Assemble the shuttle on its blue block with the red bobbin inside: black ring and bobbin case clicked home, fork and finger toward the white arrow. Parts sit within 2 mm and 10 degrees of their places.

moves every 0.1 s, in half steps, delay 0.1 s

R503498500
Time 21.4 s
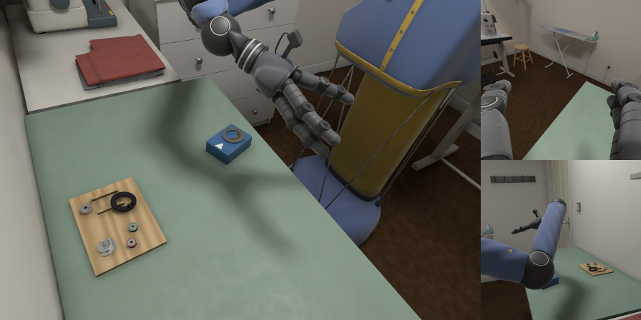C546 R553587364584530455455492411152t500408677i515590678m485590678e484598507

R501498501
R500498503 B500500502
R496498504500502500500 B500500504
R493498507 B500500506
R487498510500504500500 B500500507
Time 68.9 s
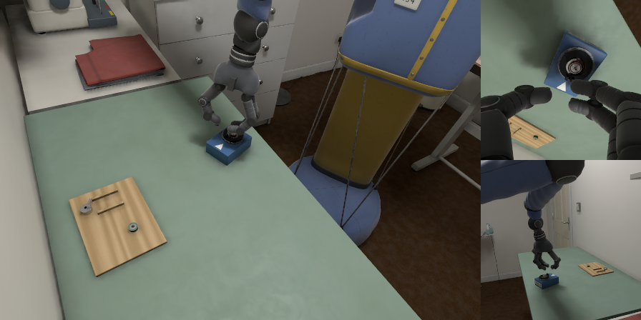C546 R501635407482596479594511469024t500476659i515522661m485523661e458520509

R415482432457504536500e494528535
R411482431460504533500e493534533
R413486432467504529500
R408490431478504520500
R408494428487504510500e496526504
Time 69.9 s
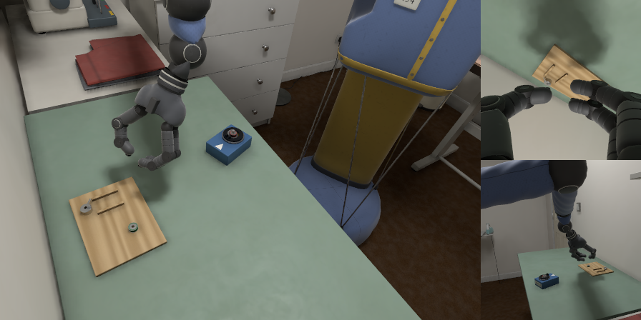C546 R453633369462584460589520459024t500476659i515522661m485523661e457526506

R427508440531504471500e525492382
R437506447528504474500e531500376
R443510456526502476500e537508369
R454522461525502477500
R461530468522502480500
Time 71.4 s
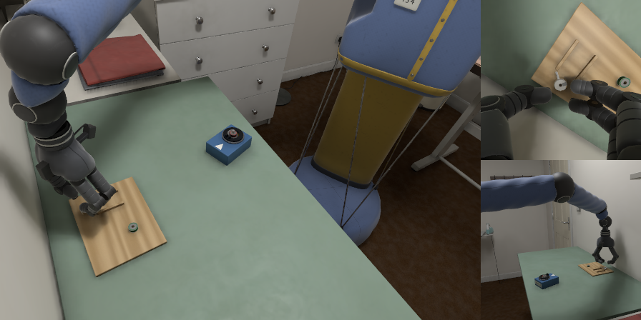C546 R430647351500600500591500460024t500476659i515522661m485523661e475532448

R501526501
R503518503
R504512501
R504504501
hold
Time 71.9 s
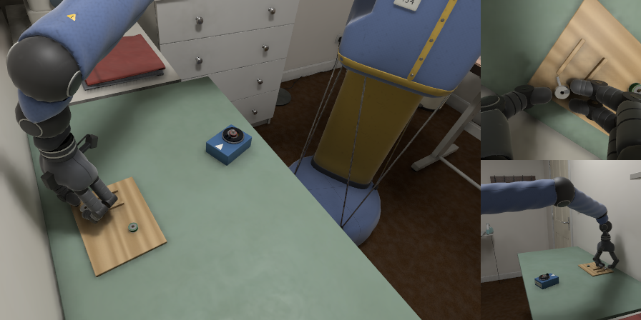C546 R429654351500600500592500460024t500476659i515522661m485523661e476536447

hold
Rt500504500i500495500m500495500
Rt500505500m500494500
Ri500494500
Rt500504500i500494500m500494500
Rt500503500i500494500m500494500
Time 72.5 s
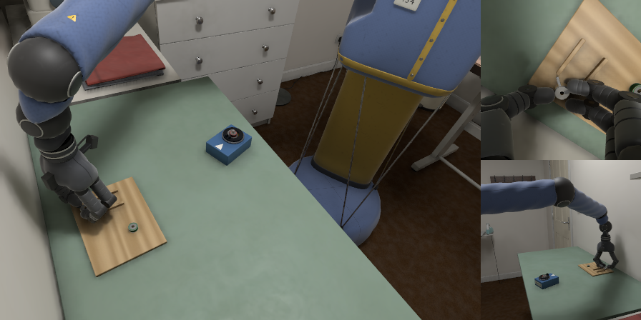C546 R429654351500600500592500460014t500480659i515517661m485517661e476537447

Rt500499500i500498500m500494500
Rt500505496i500495496m500495496
Rt500512492i500490493m500490493
Rt500514491i500490494m500490493
R503494500t500513493i500491495m500491495
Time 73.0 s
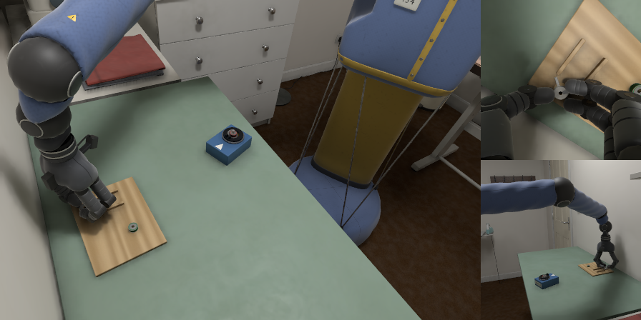C546 R429654351500600500592500460012t500480659i515515660m485515660e476537447

R503492500t500514492i500489495m500489494
R504486501t500515492
R503476503t500515491
R504458504500498500500i500488494m500488494
R510442507500494500500t500515490
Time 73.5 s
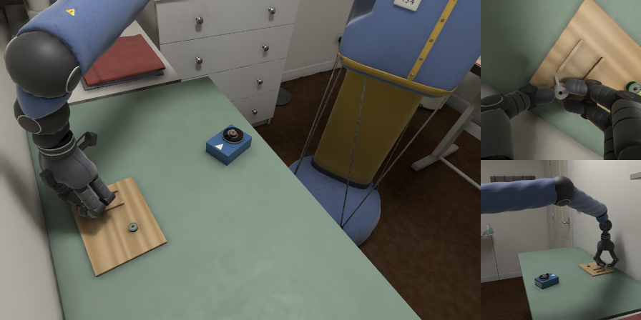C546 R429651351500600500592500460012t500480659i515515661m485515661e476535447

R527438521500480500500t500516490m500488493
R546444536500462500500i500487493m500487493e481450548
R569458553500440500500t500517489
R587472565501426499500t500519488i500485492m500485492
R596488573501418499500
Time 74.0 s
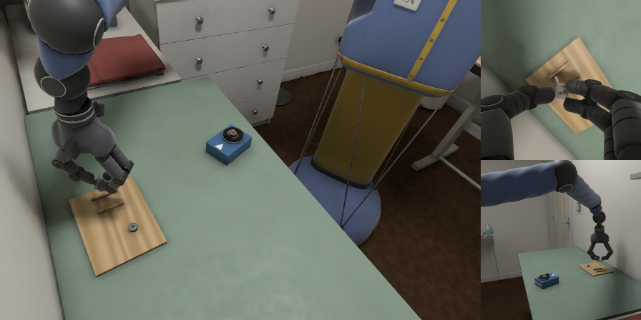C546 R440638359499600500600501494012t500480659i515515661m485515661e471523460

R595494572501416499500e480470567
R597498575501414499500e483474564
R599498573503416497500e485480558
R597498575503416497500e488480555
R597498575501414499500e492480548
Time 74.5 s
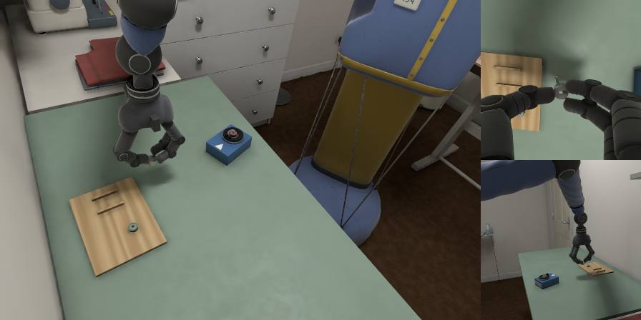C546 R465637378499600500576501565012t500480660i515515661m485515661e465514481

R596498573501414499500e492484548
R599498573501414499500e494488544
R599498573503416497500e487512545
R596498573503416497500e485524541
R593500573501416499500e489514537
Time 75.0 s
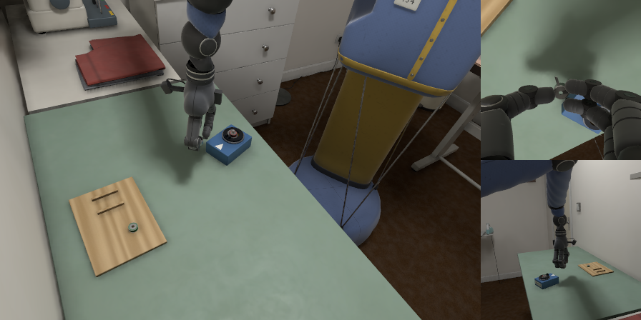C546 R490637398499600500508501600012t500480660i515515661m485515661e463510494

R592498569501420499500e495500528
R579498557501434499500e497498520
R559498543501448499500
R534504525501470499500
R519508512501486499500
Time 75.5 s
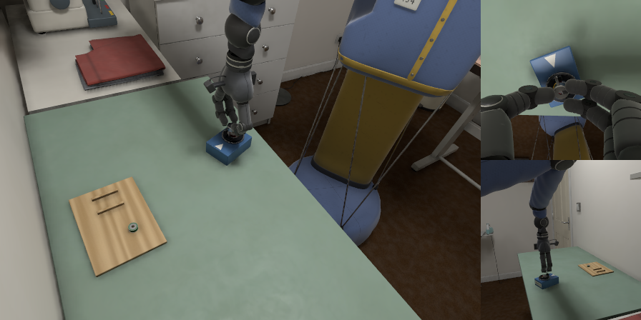C546 R509637413499600499450500586012t500480660i515515661m485515661e461510501

R507506504
hold
hold
R500504503491500489500e484544551
R497510506483498480500e472576601
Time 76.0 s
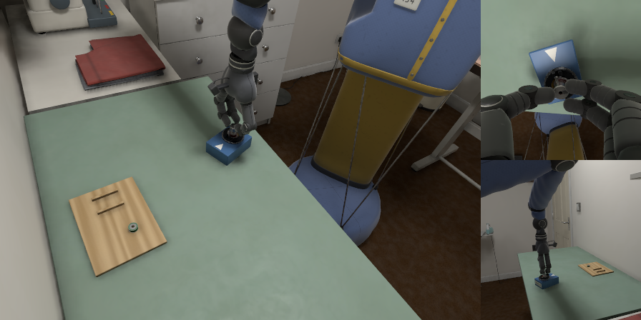C546 R511639414501600499447501585012t500480660i515515661m485515661e461511501

R493514510481498482500e479572597
R496510504487500487500
R501506499
R506504497497500497500
hold
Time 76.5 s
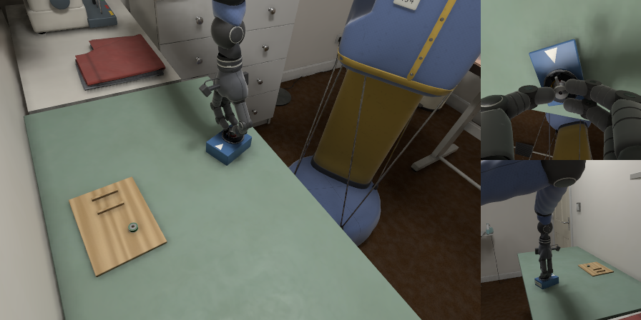C546 R510642414512599489447516583012t500480660i515515661m485515661e457523518

R504502501
R504500501504500507500
R504500499510500513500
R506500497512500514500
R504500499510500513500
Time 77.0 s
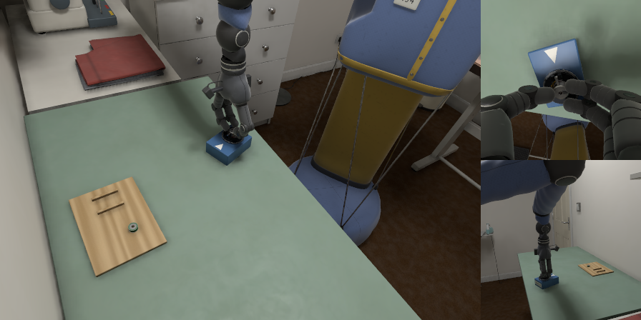C546 R510643414508599493447510584012t500480660i515515661m485515661e458521513

R504498501t500519487i500486493
hold
hold
hold
R503498500
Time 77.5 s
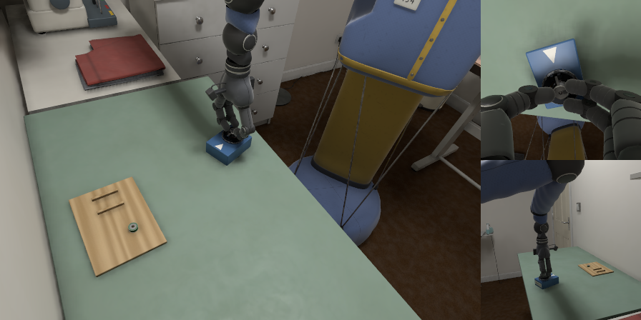C546 R510643414503600496446505584012t500480660i515515661m485515661e458519507

hold
R503498500
R503500500
hold
R503498500
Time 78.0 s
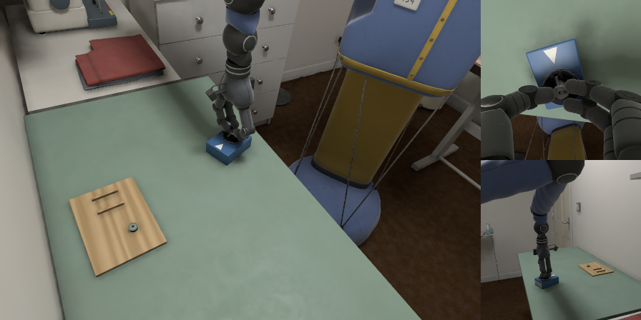C546 R510644414503600496446505584012t500480660i515515661m485515661e458519506

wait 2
R503504500
R503510500
R503516500
R503522500
R503526500t500518488i500484491m500485491
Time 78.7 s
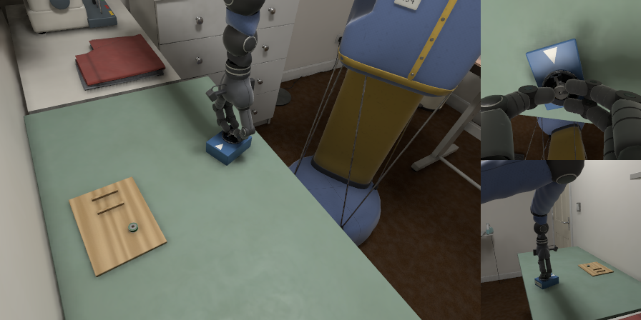C546 R510644414503600496446505584012t500480659i515515660m485515660e458520506

R501530501
R501530501
hold
hold
R503518500
R503510500t500519491i500485494m500485494
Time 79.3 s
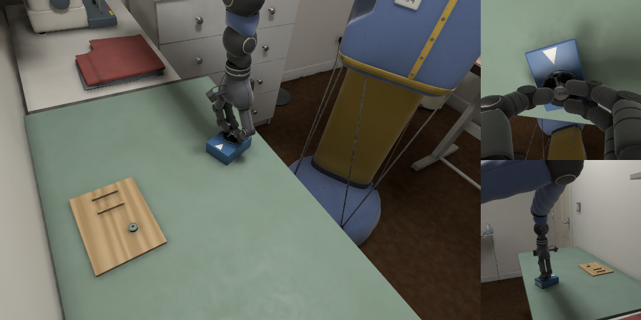C546 R510645414503600495446506584013t500479657i515515658m485515658e458521506

R503500500
R503492500e501492501
R503492500
R503492500
hold
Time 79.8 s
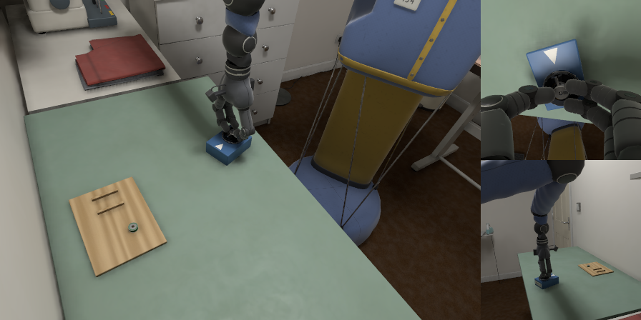C546 R510644414504600496446505584012t500481660i515515660m485515660e459519506

hold
Rt500514491i500488493m500488493
Rt500505497i500496498m500496498
Rt500499500i500501500m500501500
Rt500498500i500502500m500502500
Rt500496500i500504500m500504500
Rt500493500i500507500m500508500
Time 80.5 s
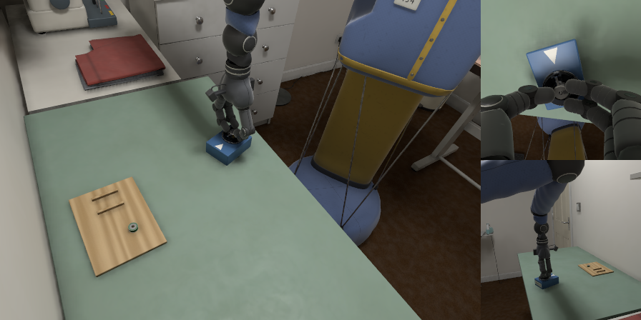C546 R510644414503600496446505584013t500480660i515516660m485516661e459519506

Rt500486501i500515500m500515500
Rt500489499i500514500m500514500
hold
hold
hold
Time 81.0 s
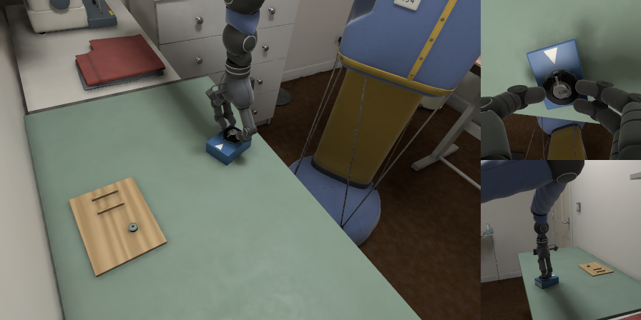C546 R510644414503600496446505584042t500466659i515531660m485531661e459519506

R503488500m500501499
R503476500m500500499
R504456501
R504438501499500501500
R504424501494500506500
